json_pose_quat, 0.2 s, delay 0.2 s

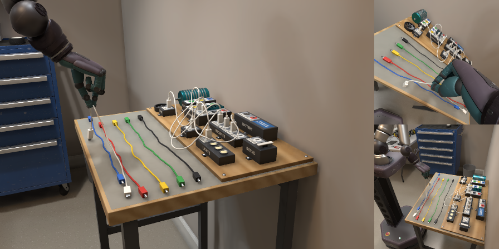R 373 37 945, 0 0 -100, 100 0 0, 0, tips 15 41 125, 17 51 125, 6 45 63, -10 42 56, -22 41 51. Base. Camera 265 -842 1190, 36 87 -34, 92 -39 -2
{"arm": {"position": [0.373, 0.037, 0.945], "rotation": [0.000, -0.707, -0.707, 0.002], "gripper": 0.000, "thumb": [0.015, 0.041, 0.125], "index": [0.017, 0.051, 0.125], "middle": [0.006, 0.045, 0.063], "ring": [-0.010, 0.042, 0.056], "little": [-0.022, 0.041, 0.051]}, "base": [0.000, 0.000, 0.000]}

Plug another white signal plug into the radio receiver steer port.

{"arm": {"position": [0.372, -0.025, 0.918], "rotation": [0.001, -0.707, -0.707, 0.002], "thumb": [0.017, 0.060, 0.117], "index": [0.020, 0.032, 0.118], "ring": [-0.011, 0.043, 0.056], "little": [-0.021, 0.041, 0.051]}}
